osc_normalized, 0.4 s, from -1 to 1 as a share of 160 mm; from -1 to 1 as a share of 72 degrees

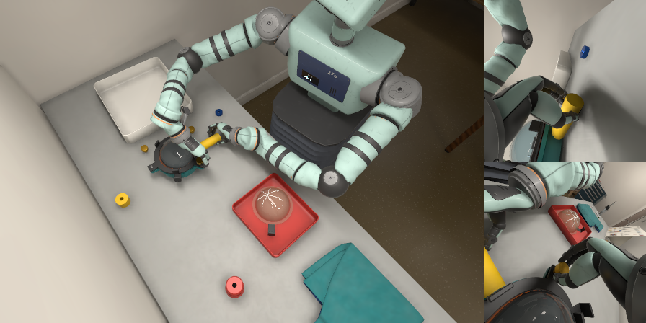R 533 -161 85, 0 0 -100, -7 100 0, 19, tips 12 23 104, 19 54 105, 3 56 105. L 411 -214 23, 36 -39 -84, 19 92 -35, 25, tips 13 -20 104, 18 -58 105, 3 -58 105. Base. Camera 816 268 979, -37 -31 -88, -66 75 1

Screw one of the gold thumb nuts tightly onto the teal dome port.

[0.006, 0.005, -0.003, -0.002, 0.007, -0.608, 0.90, 0.001, 0.026, -0.007, -0.002, -0.018, -0.006, -0.001, -0.007, -0.002, 0.000, 0.000, 0.000, 0.000, 0.000, 0.000, 0.74, 0.000, 0.000, 0.000, 0.000, 0.000, 0.000, 0.000, 0.000, 0.000, 0.000, 0.000, 0.000]
